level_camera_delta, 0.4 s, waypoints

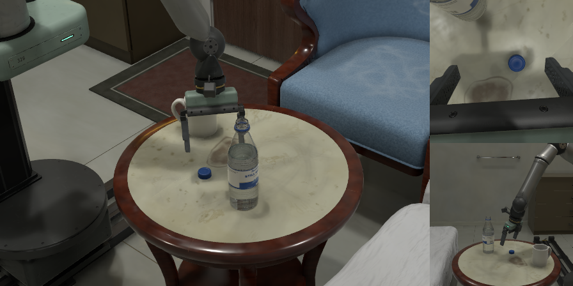R -39 906 1291, 3 95 -30, -99 0 -11, 110. Camera 1545, -2 57 82, 100 4 0

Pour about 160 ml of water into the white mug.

R536460496452512497501
